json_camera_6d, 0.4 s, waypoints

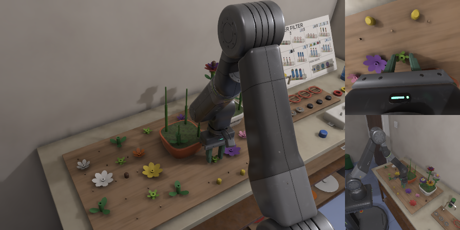R 151 151 1054, 0 79 61, -92 24 -31, 36. Base. Camera 794, 0 -80 -60
{"arm": {"position": [0.151, 0.151, 1.054], "rotation": [0.388, 0.561, -0.731, -0.922, 0.237, -0.308], "gripper": 0.036}, "base": [0.000, 0.000, 0.000]}

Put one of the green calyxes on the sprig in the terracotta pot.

{"arm": {"position": [0.146, 0.118, 1.029], "rotation": [0.400, 0.557, -0.728, -0.916, 0.244, -0.317], "gripper": 0.034}, "base": [0.000, 0.000, 0.000]}
